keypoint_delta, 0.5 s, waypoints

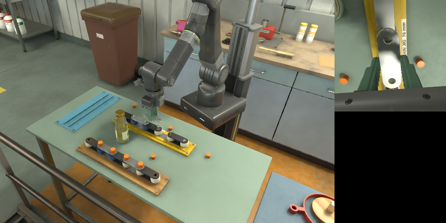R -44 721 911, -1 100 1, 52 0 85, 30. Base. Camera 1689, 2 61 80, 100 -3 0

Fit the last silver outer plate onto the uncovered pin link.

R556519461516499525486500474 B500500500
